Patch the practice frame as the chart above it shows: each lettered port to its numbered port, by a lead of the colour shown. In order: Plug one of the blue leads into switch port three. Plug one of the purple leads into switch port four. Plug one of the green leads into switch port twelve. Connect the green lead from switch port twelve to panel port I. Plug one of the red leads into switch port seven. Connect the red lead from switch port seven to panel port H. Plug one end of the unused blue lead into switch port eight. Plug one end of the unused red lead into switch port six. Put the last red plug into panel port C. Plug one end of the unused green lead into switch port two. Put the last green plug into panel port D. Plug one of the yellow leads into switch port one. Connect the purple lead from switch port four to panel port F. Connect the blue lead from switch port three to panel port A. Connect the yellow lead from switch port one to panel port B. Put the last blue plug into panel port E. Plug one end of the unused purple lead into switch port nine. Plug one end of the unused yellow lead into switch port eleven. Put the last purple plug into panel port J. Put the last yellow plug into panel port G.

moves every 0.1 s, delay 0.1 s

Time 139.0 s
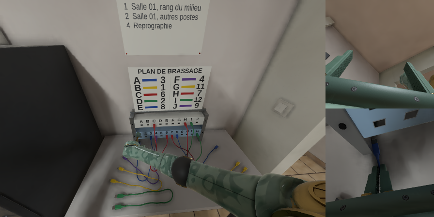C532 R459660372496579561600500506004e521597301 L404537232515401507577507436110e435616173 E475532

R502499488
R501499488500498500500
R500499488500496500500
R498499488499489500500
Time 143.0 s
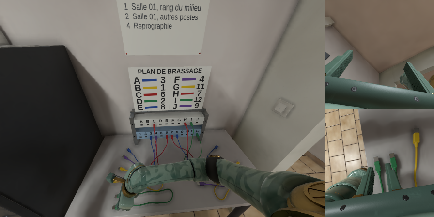C532 R451653298451587495490500599024e551602307 L404537232515401507577507436110e435616173 E475532

hold
hold
hold
hold
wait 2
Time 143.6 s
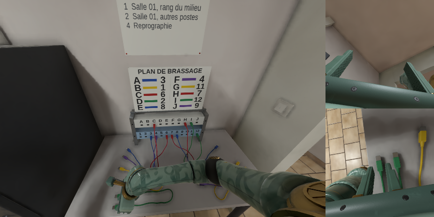C532 R451654298451587495489499599024e551603307 L404537232515401507577507436110e435616173 E475532

R500499501
hold
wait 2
R500501499
R499503499499501501500
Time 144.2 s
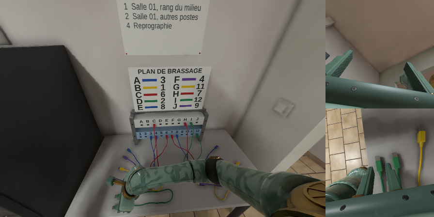C532 R451654298451587495489499599024e551603307 L404537232515401507577507436110e435616173 E475532

R498505498499502503500
R498505498500502503500
R499505498500501503500
R498504499500501503500
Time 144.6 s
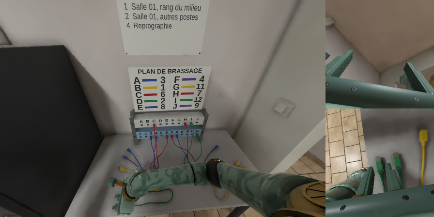C532 R451656297448585496491500600024e552604305 L404537232515401507577507436110e435616173 E475532

R498504500499501503500
R498504499499500503500
R499505499500500503500
R499505500500500503500
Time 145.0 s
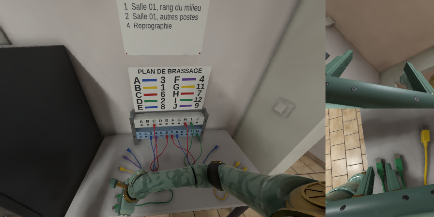C532 R450658297444583495491500600024e553605304 L404537232515401507577507436110e435616173 E475532

R499505500
R499504500500500502500
R499503499
hold
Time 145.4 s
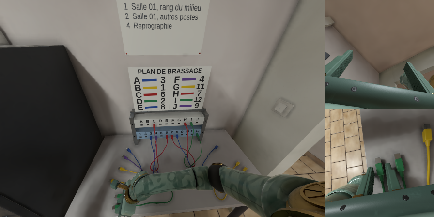C532 R449660297441581495492500600024e554607302 L404537232515401507577507436110e435616173 E475532

hold
R501500500500500500476
hold
hold
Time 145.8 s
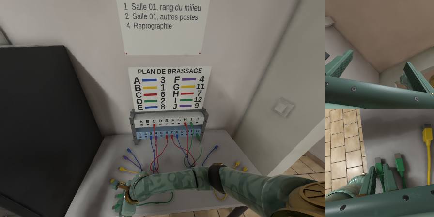C532 R449660297441581495492500600013e554607302 L404537232515401507577507436110e435616173 E475532

hold
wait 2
R500488501500502500500
R501476504500505500500
R503464513500513500500
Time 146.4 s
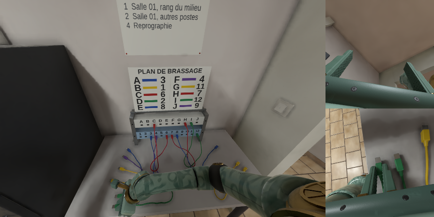C532 R450655298441581497495500600013e554606303 L404537232515401507577507436110e435616173 E475532

R505458524500520500500
R508461536500524501500
R510468546500527501500
R512475551500528501500
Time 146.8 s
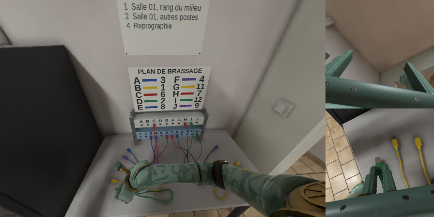C532 R453640312443580516528500596013e556605305 L404537232515401507577507436110e435616173 E475532

R513480553500527500500
R515482553501527500500
R516481553501528500500e495494507
R518479551501528501500
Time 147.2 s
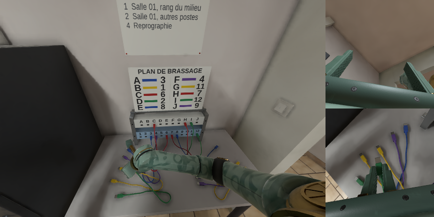C532 R459631334453580538563500577013e556603307 L404537232515401507577507436110e435616173 E475532

R521478549501528501500
R525479546501527500500
R527484544500527500500
R520505543500527500500
